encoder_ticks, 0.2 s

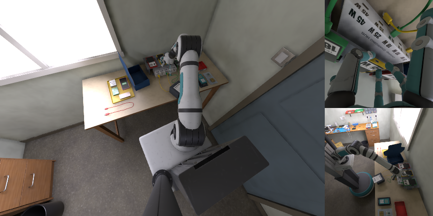R joints 26 56 72 37 36 -129, 768 -250 956, 46 16 -87, 18 95 27, 41, tips 0 -27 147, 113 -37 129, 14 21 146, -20 26 149, -113 -37 129. Torso joints 765. Base. Camera 1 157 1692, 41 -20 -89, -44 -90 0
2345,2687,2869,2465,2452,577,41,0,-27,147,113,-37,129,14,21,146,-20,26,149,-113,-37,129,765,0,0,2048

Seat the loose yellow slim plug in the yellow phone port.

2345,2684,2872,2466,2453,575,26,0,-19,143,111,-36,131,10,15,143,-12,15,144,-110,-36,131,766,0,0,2048
